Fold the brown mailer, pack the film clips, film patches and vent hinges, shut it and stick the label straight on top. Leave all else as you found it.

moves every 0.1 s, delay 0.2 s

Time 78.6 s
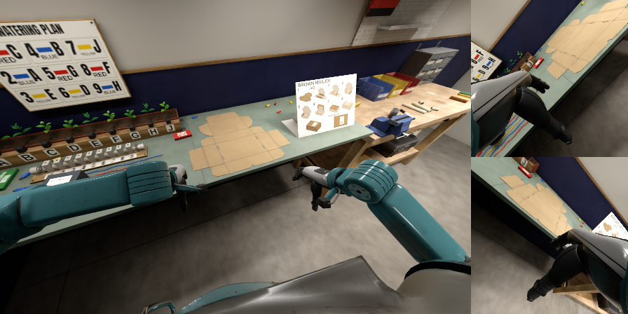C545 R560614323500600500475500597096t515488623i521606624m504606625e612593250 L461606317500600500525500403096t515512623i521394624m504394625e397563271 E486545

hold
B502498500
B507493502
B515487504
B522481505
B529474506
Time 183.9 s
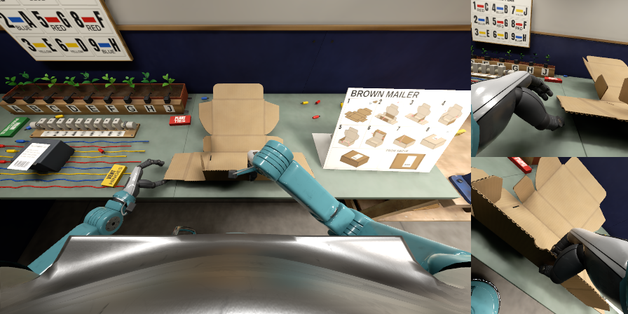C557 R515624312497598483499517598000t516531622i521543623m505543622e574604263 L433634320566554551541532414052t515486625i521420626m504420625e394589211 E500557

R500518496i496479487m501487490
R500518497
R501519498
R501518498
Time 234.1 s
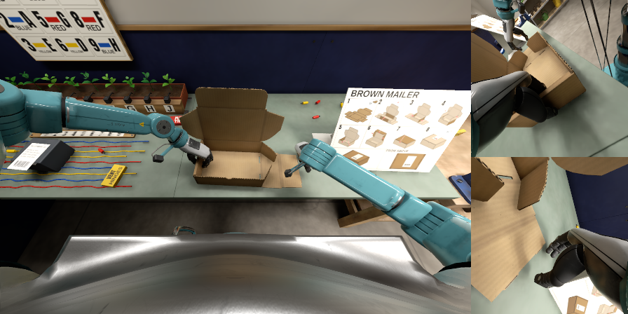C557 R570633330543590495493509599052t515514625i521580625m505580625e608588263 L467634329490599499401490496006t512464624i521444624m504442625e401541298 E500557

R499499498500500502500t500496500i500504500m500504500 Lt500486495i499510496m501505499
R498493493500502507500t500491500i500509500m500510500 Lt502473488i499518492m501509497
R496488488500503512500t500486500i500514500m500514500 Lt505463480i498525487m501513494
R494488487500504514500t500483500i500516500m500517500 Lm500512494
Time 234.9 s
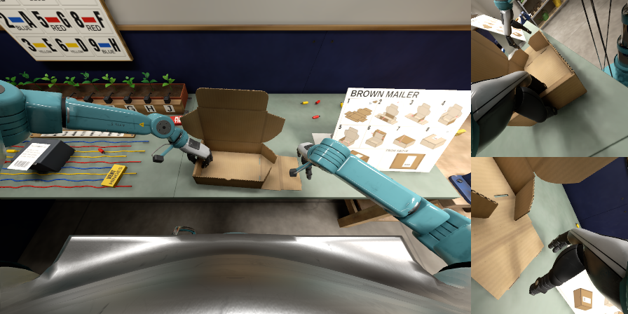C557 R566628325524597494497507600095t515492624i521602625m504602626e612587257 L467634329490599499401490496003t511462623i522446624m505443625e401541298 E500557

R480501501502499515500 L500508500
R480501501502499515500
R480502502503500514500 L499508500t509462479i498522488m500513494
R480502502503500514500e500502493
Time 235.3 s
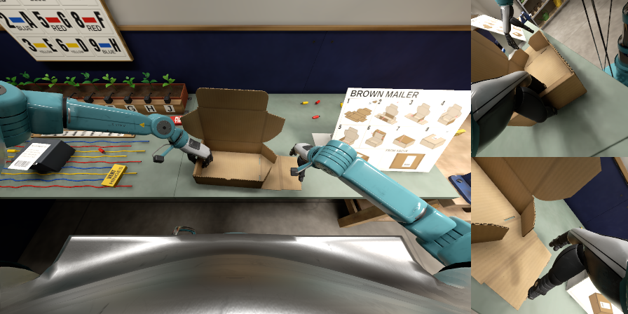C557 R557628325502600497495503600096t515490624i521604625m504604626e612588254 L467635329490600499401490495003t511463623i522446624m505444624e401542299 E500557

R478502502502500513500e497504495
R474501502501501509500
R469501502500502505500
R467501503499503502500
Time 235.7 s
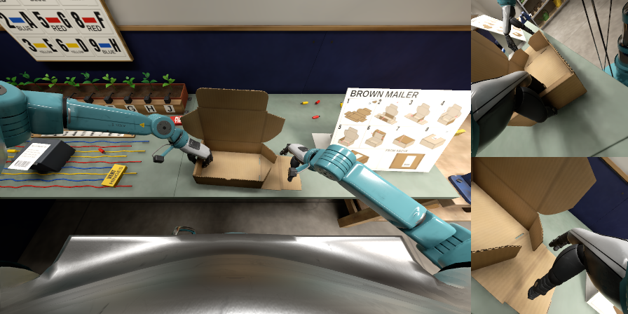C557 R547629325483599500495499600096t515490624i521604625m504604626e609591252 L467635329490600499401490496003t512463623i521446624m505444624e401542299 E500557

R467501503499504499500
R467500504499505496500
R466501503499506494500
R465502503499504495500
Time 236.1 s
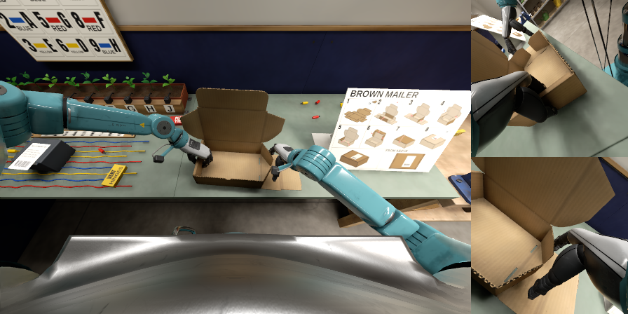C557 R533629326482598500500500600096t515490624i521604625m504604626e596599258 L467635329490600499401490496003t512463623i521446624m505444624e401542299 E500557

R465504503500501496500
R465505503500499496500
R470505502500499497500t503499500i501501500e473503513
R482503502e486501508
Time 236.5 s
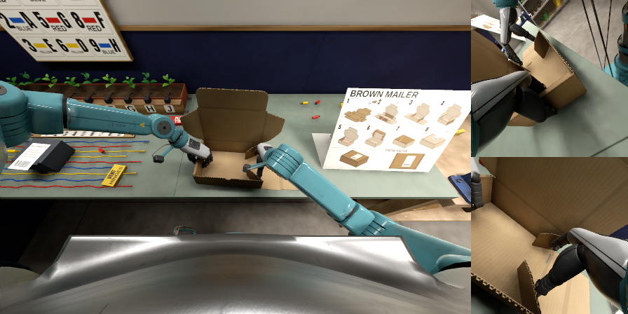C557 R521630327488599500505501600096t513491624i520603625m504604626e584602262 L467635329490600499401490496003t512463623i521446624m505444624e401542299 E500557

R500501501t503498500m500501499e500499502
R519499500500500500500
R534498499
R540497499
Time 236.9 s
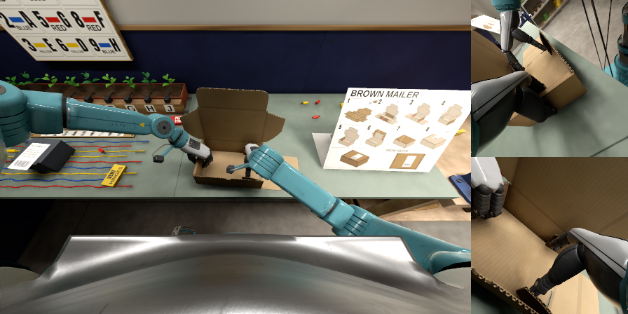C557 R514631327491600500504500600096t516491624i521603625m504603625e580603265 L467635329490600499401490496003t512463623i521446624m505444624e401542298 E500557

R540497500t499498500
R539497499t499499500
R534497499t499501500
R520499500
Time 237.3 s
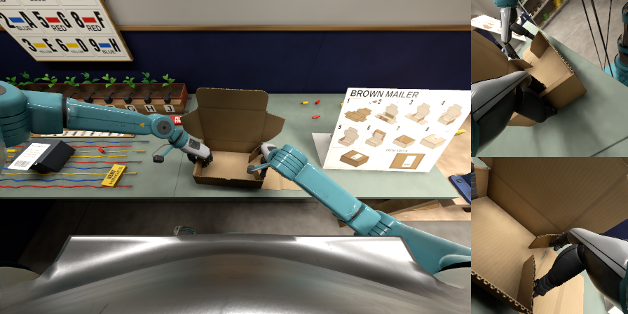C557 R531629326491600500505500600096t516489623i521603625m504604625e594599259 L467635329490600499401490496003t512463623i521446624m505444624e401542299 E500557

Rt499501500
hold
hold
hold
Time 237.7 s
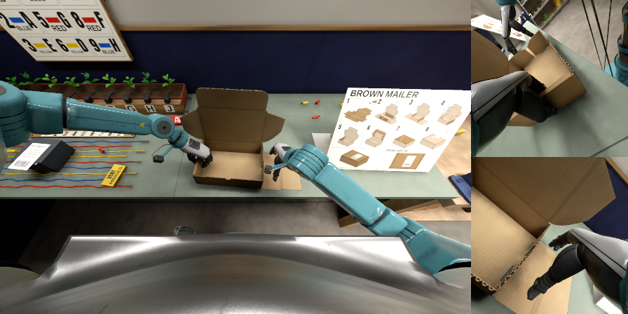C557 R538629326491600500504500600096t515490623i521603625m504604625e598598257 L467635329490600499401490496003t512463623i521446624m505444624e401542299 E500557

hold
R500501500
hold
hold
hold
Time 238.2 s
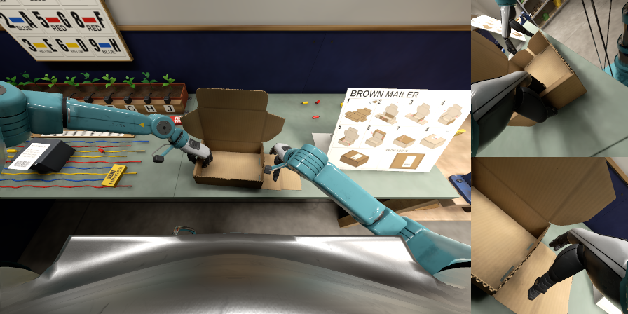C557 R538629325491600500505500600096t515490623i521603625m504604625e598598257 L467635329490600499401490496003t512463623i521446624m505444624e401542299 E500557

R514500501498499496500t500505501i500496500m500495500e510493502
R528499500497498492500t500511501i500491500m500489500e519487502
R534499500498497490500t500512501i500488500m500487501
R534499500498497490500i500489500m500487501
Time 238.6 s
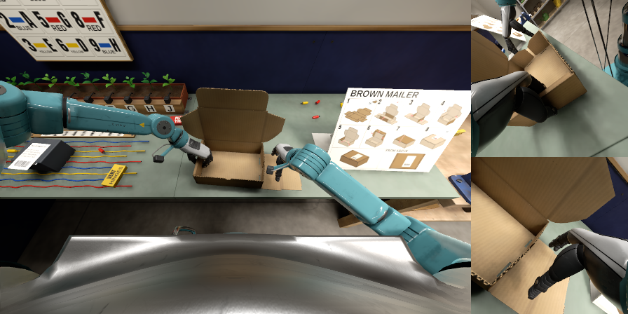C557 R544629325497600498503502600089t515494624i521598626m504599625e602595258 L467635329490600499401490496003t512463623i521446624m505444624e401542299 E500557

R533499500497497490500i500488500m500488500
R533499500497498490500t500503498i500490500m500490500
R533500500497498490500t500508499i500495500m500495500
R531502501498497489500t500506500i500499500m500499500
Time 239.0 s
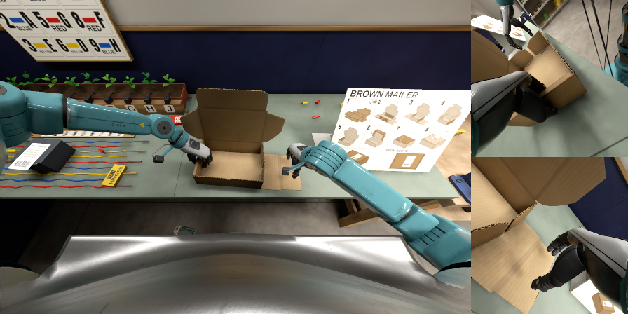C557 R558628324512599495499505600064t515504625i521583625m504583625e610590257 L467635329490600499401490496003t512463623i521446624m505444624e401542299 E500557

R522506501498498487500t500509500i500492499m500495499
R512510500498499485500t500501500i500499500m500499500
R505513501498500483500t500504500i500497500m500498500
R503513501499500484500t500501500i500503500m500502500
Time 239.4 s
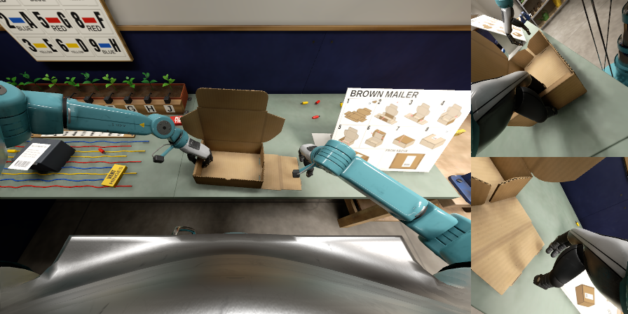C557 R569630324530595493498508600050t515513625i521577625m504579625e612587257 L467635329490600499401490496003t512463623i521446624m505444624e401542299 E500557

R501508501500500490500t500501500i500502500m500501500
R500503501
hold
hold
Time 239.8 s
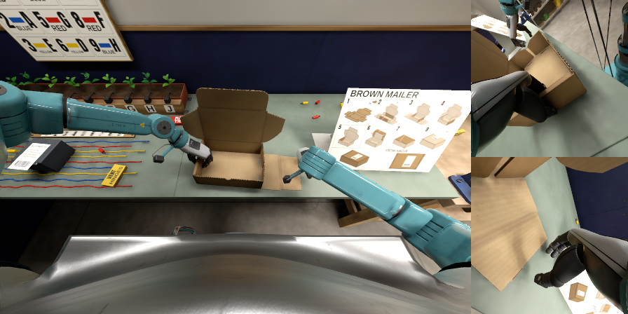C557 R570633324544589492499509600052t515513625i521580625m504580625e608590260 L467635329490600499401490496003t512463623i521446624m505444624e401542299 E500557

R503499500499499510500 L500506500
R506497499499499520500 L501503501
R508495498499499525500e532476478 L500503501500500499500
R508495497499499525500e532473478 L500503501500500497500
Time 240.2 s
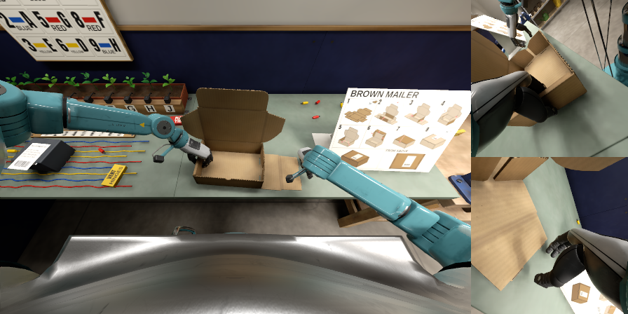C557 R571633324532595492497510599052t515513625i521580625m504580625e613587256 L467635329490599499401490496003t512463623i521446624m505444624e401542298 E500557

R508496497500499525500 L499503500500500496500
R507497497500499526500 L498503500500500496500
R507498498500500526500 L498503501499501496500
R505500499500500525500 L498503501499500496500
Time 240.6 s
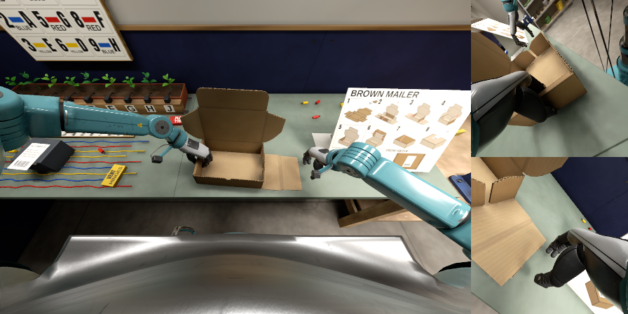C557 R573631322495600491492508599052t515513625i521580625m504580625e625575247 L467634329495600499400495496003t512462623i521446624m505443625e399544296 E500557

R503503500501501525500 L498503500500500496500
R502505500502503525500 L498503500500500496500
R501507500502503524500 L497503501499500496500
R501507500502503522500 L497502501499500496500
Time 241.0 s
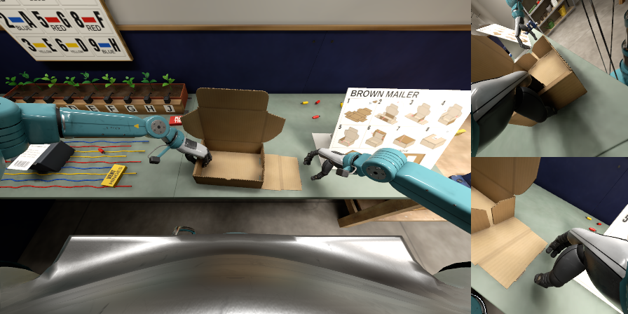C557 R573632322460591493491504600052t515513625i521580625m504580625e630567241 L467634329501600499400501496003t512462623i521445624m505443625e396547294 E500557

R501504501501503515500 L498503501500500497500t508464480i499524487m500514492
R501502501
R500500500500500502500 L499502500
hold
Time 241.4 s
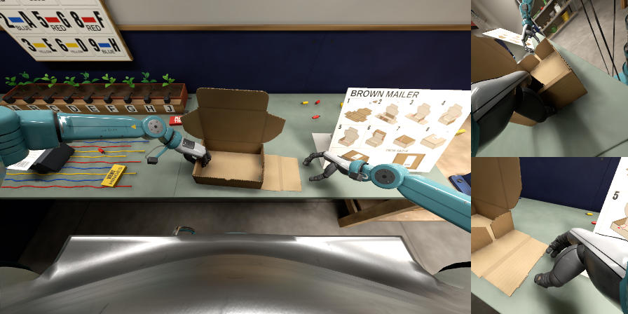C557 R572633322441581496494501600052t515513625i521580625m504580625e631566240 L466634329505600498400505496003t512462623i521445624m506443625e395549293 E500557

hold
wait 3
R499500500
hold
R499500500
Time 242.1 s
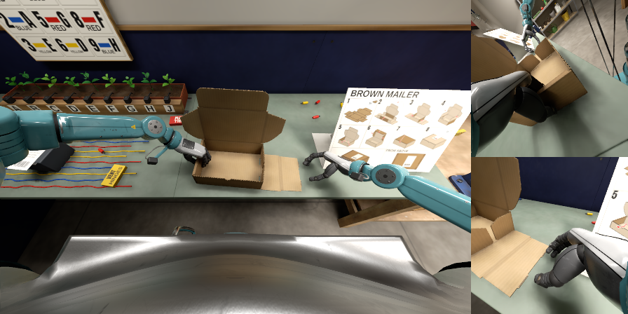C557 R572633322440580496494501600052t515513625i521580625m504580625e631566240 L466634329505600498400505496003t512462623i520445624m506443625e395549292 E500557

hold
hold
L499503500499501497500
L499503501499501494500
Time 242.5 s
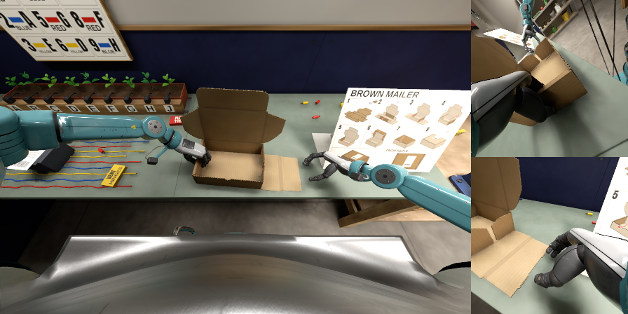C557 R572633321440580496494501600052t515513625i521580625m504580625e631566240 L466634329505600498400505496003t512462623i520445624m506443625e395549292 E500557

L499503501499500492500
L500503501499500492500t509465481m499515492
L500503500499500492500
L500503500500500491500
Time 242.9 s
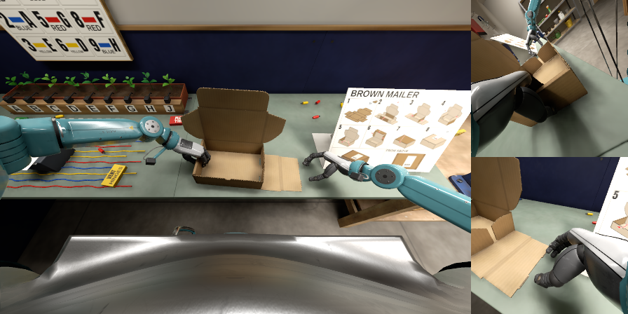C557 R572633322440580496494501600052t515513625i521580625m504580625e631566240 L466634329515599497401515496003t512461623i520445624m506443625e393554289 E500557

L499503500500500491500
L498503500499500492500
L498502500499500492500
L498502501499500492500t509467483i499526486m500517491
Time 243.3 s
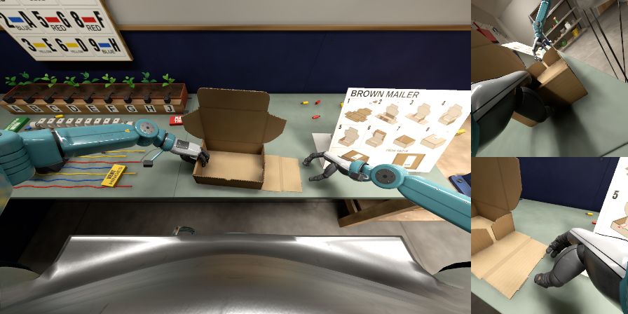C557 R572633322440580496494501600052t515513625i521580625m504580625e631566240 L466634329526596496404526496002t511460622i520444625m505442626e391559286 E500557

L498502501499500491500
L498502500499500492500
L499502500500500495500
hold
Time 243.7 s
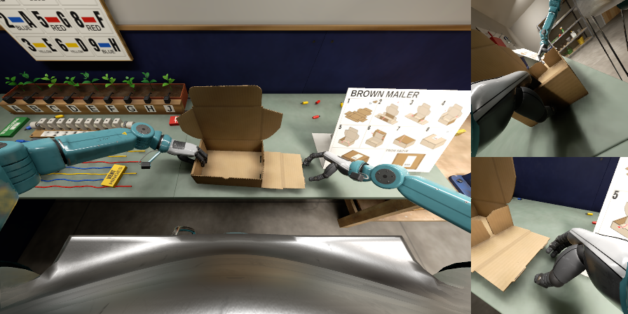C557 R572633321440580496494501600052t515513625i521580625m504580625e631566240 L466634329537593495407537495002t512460622i521444625m508442626e391564283 E500557

hold
R499502498 L500502500499501497500
R498503497501501502500 L499502500499501495500
R498504497 L499502500500500494500t509468483i498527485m497518490
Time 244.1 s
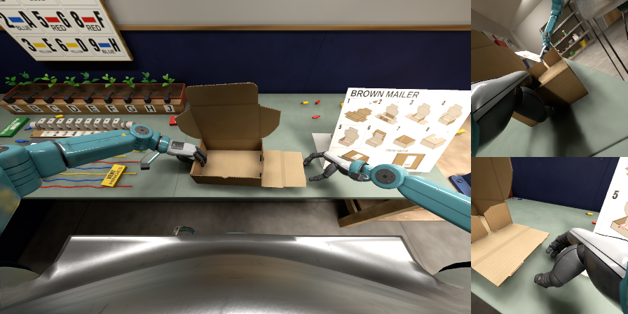C557 R572633321440580496494501600052t515513625i521580625m504580625e631566240 L465634329539592495408539495002t512460622i521444625m508442626e391565283 E500557

R497503498500502502500 L499502500500500494500
R492502499500501502500
R488500500500500502500
R486499501500500502500
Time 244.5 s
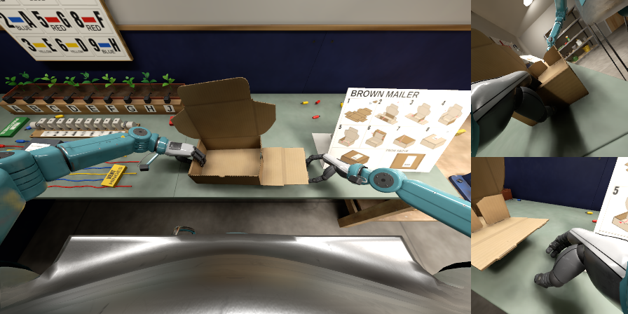C557 R570634320438578497495500600052t515513625i521580625m504580625e630567239 L465634329546589495411546495002t513460622i522444625m510442625e392567281 E500557

R486499502 Lm495519489
R485500502500500502500
R486500501
R492500501
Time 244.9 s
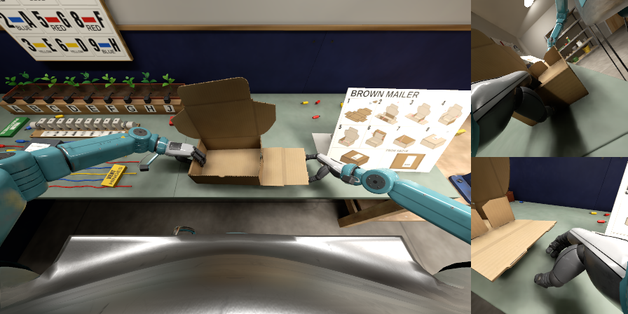C557 R564634321436577497495500600052t515513625i521580625m504580625e629570240 L465635329546589495411546495002t512460622i522444625m507442626e392567281 E500557

R497500501 Lt511468483m499518489
hold
hold
R498499500 L502500500500501507500t509475489i498520490m504514493
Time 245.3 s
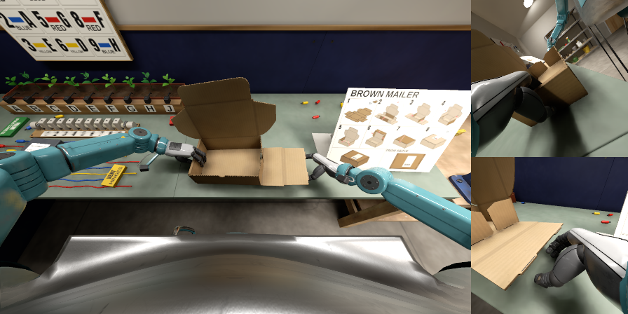C557 R562634321435576497495500600052t515513625i521580625m504580625e628572240 L465634329546589495411546496003t511461622i521444625m500442625e392567281 E500557

R496498500 L504499500501502514500t503491497i499507497m502504498
R496498500 L505499500502502516500t499500500i500499500m501499501
R496498500 L505499500503502516500t499501500i499499500m500498501
L506498500503502516500t499501499i500499499m500497500
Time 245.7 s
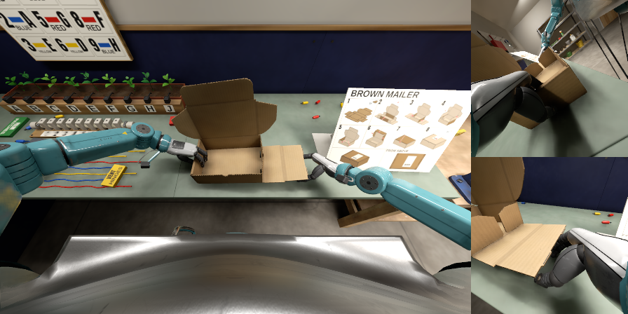C557 R561633321435576497496500600052t515513625i521580625m504580625e627573239 L466634329531595495405531498005t512463623i521443625m501442625e392562285 E500557

L506498500502503516500t500501499i500498499m500497499
R500500501 L506497500502503517500t501504500i500494500m500494500
L506497500503503517500t502509501i500491501m501493500
L505497500503502516500t504510501m502495500
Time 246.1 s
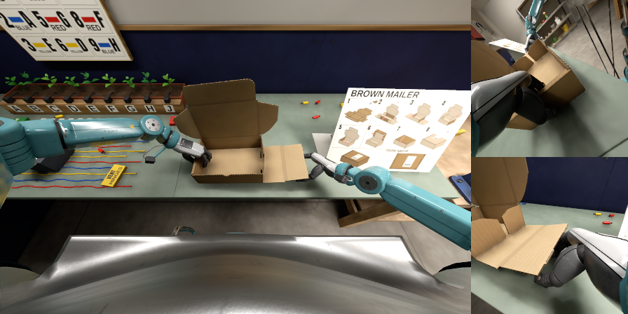C557 R560633321435576497496500600052t515513625i521580625m504580625e627573239 L467634329507600498400507503013t511466623i521440624m501438625e395551292 E500557

L504499500502502515500m503497500
L502503500501502510500t502502501m502499500
L501508500t500499501
L500511500500500501500
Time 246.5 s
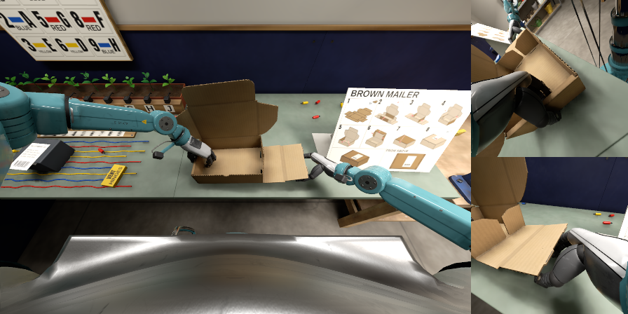C557 R560633321435576497495500600052t515513625i521580625m504580625e627573239 L468633329488599501401488506028t515475624i521433625m503432625e401543298 E500557

L499511499
L498510499
Li499497501
Lm501499501
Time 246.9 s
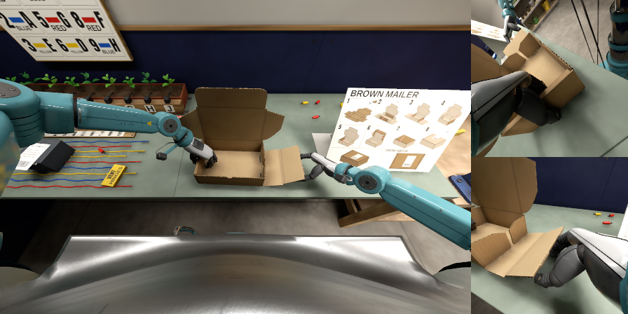C557 R560633321435576497495500600052t515513625i521580625m504580625e627573240 L469636330487599502401487506024t515474625i521435624m504434625e404544300 E500557

Li499496502m501498501
Li500495502
hold
R499500501 L497508500i500494502m500498501
Li500493502
hold
Li500492502m499497501
Li500491502
hold
R499493504500499500500 Li500490502
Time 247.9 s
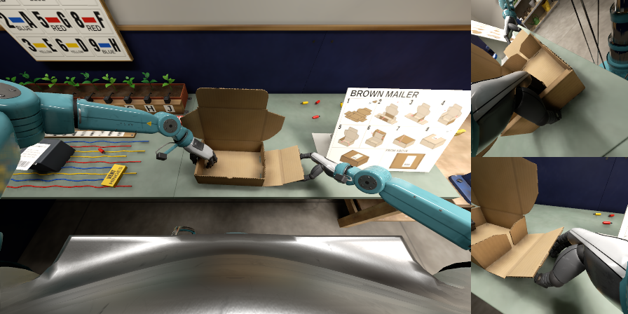C557 R560633321435576497496500600052t515513625i521580625m504580625e627573240 L469636330487599501401487506025t515474625i521436625m504433625e404544300 E500557

R499480509500497500500
R496470510500496500500 Li501489502
R490468505
R488473500504497500500
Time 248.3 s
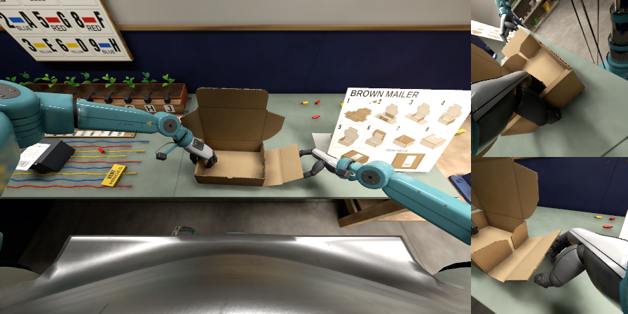C557 R559626324435576495492500600052t515513625i521580625m504580625e628571242 L469636330487599501401487506025t515474625i521435625m504433625e404544300 E500557

R490479499511494501500 Li500488502
R492484499515491501500i501501501
R492488499516490499500
R492492501516490497500 Li500488502
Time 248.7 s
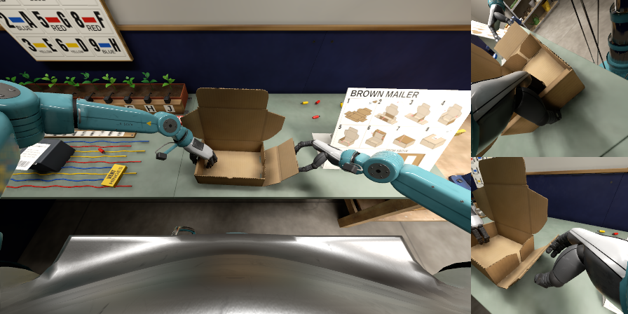C557 R555616323435576500484487598052t515513625i521581626m504580625e630567242 L469636330487599501401487506026t515474625i521435625m504432625e404544300 E500557

R490495502515489495500 Li500487502
R489497503514488494500i500499499
R489497503513488494500 Lm500499501
R488498502513488494500 Li500486502
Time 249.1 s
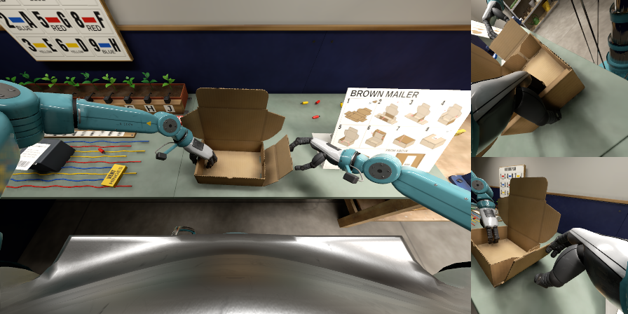C557 R551613324440579507468467589052t515513625i521581626m504580625e630567243 L468636330487599501401487506026t515474625i521434625m504432625e404544300 E500557

R486498502514488494500 Li500486501
R483498502514488495500
R481497502514487496500 Li500486501m501499500
R479497502514487496500
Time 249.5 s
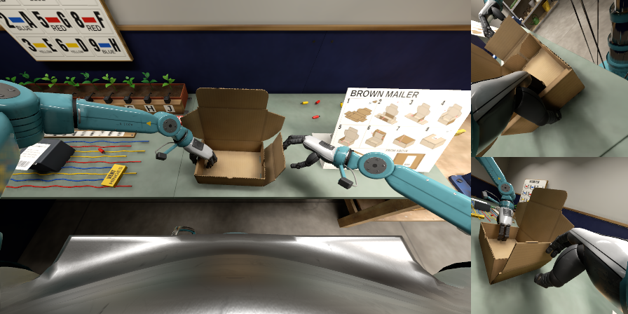C557 R547612325444582513452456576052t515513625i521580625m504580625e628571244 L468636330487599501401487506026t515474625i521433625m504432625e404544300 E500557

R479497502514487496500
R477500500513487495500i500501500 Li500488503
R475503499511486493500 Lm500500501
R474506499507486491500
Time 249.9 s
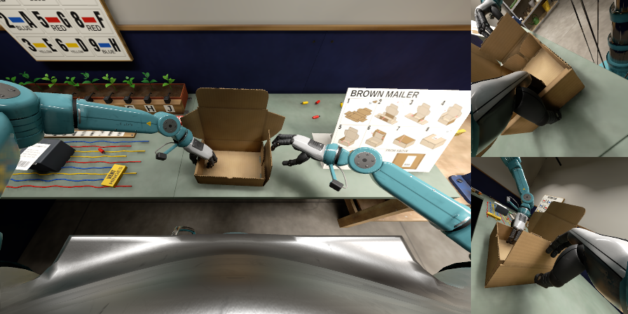C557 R537611325446582520435445552052t515513625i521580625m504580625e622580248 L468636330487599501401487506027t515474625i521432624m505432625e404544300 E500557

R476507500502488488500
R480508501499490485500i501502501 Li501487502m499501500
R484508502497492483500
R486509504496493483500
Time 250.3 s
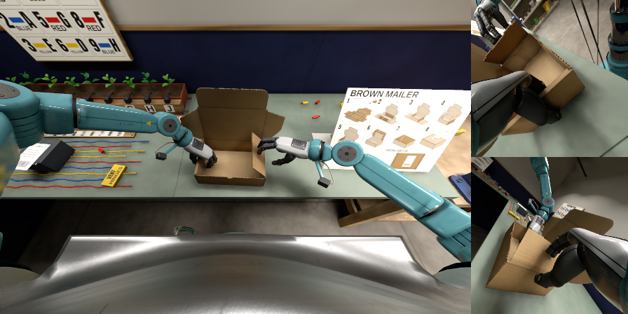C557 R527614324458589516418455536052t515513625i521579625m504580625e616582258 L468636330487599501401487506027t515474625i521433625m504432626e404544300 E500557

R487512505496493482500i501502500
R488513503498494490500
R490510500500496504500 Li500487502
R495507499501499510500i500501500
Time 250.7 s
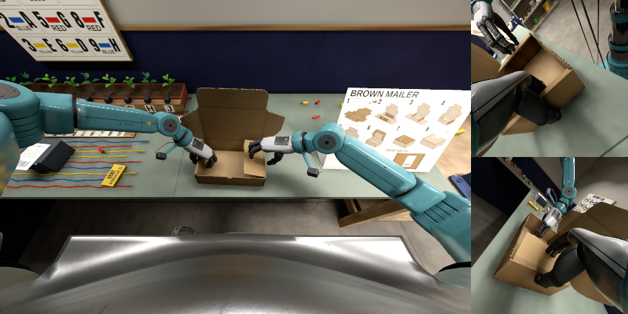C557 R523618325476597509408475529052t515513625i522580626m504580625e611583267 L468636330487599501401487506026t515474625i521433625m504433626e404544300 E500557

R498504500501500507500i499499500
Rt501505500i499497500m500499500
Rt502511499i499494499m500497499
Rt502517499i500491499m500495500
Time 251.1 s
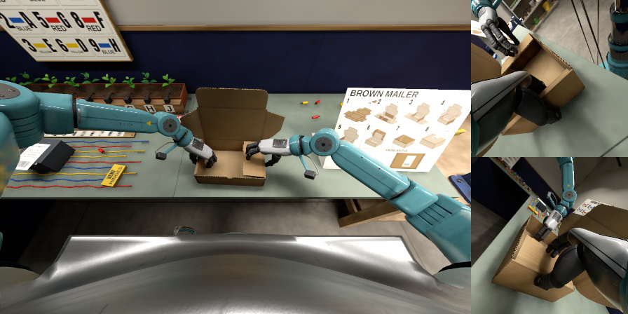C557 R521620325468594509410467527056t514510624i521581626m504580625e609585266 L468636330487599501401487506026t515474625i521433625m504433626e403544300 E500557

R497503501499499497500t503529495i500486497m500492498
R495504502498496491500t504541489i499479495m500489497
R492505504497494486500t505542487i499481495m500490497
R491505504497494484500t506542485i500481494m500488497
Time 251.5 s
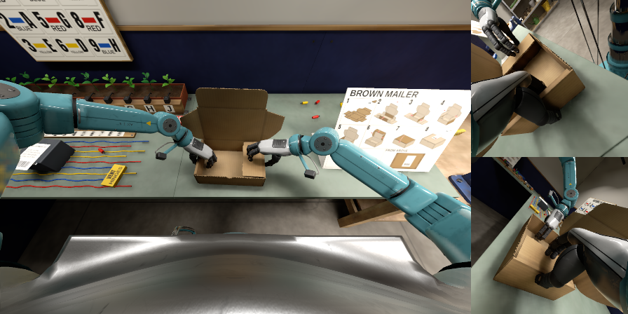C557 R522621325474596507407473525035t513519624i521567623m504572623e608584269 L468636330487599501401487506025t515474625i521435625m504434625e403544300 E500557

R490504503497494484500t506537485i500485495m500489498 Li501482503
R490504502497494484500t506533488i500488497m500493500 Li501481503m500497501
R491504503497494485500t505526491i499494499m500498501 Lt500497499
R492504503497494488500t504519495i500501501m500502502 Li501480503m501497501
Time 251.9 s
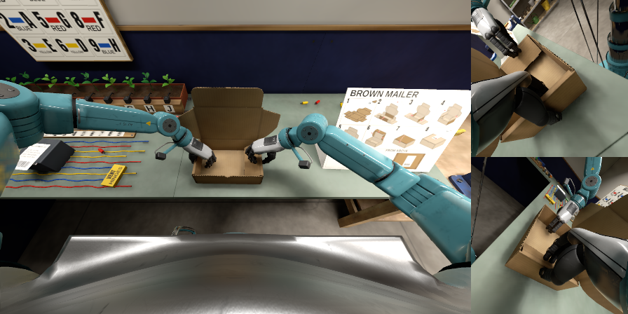C557 R522623326498600502402498517014t513528622i521555621m504560621e601582279 L467636330486599502401486506026t515476625i521437625m504434625e403544300 E500557

R494505503498495489500t502512497i500506502m500505502 Lt501496499i501479503
R495506503498495490500t501508499i500509503m500506502 Lt501496499i501478502m500497500
R496507504498495490500t500504500i500508503m500505502 Lt500495499
R498507504498495490500t499503500i500506502 Lt500495499i501477502
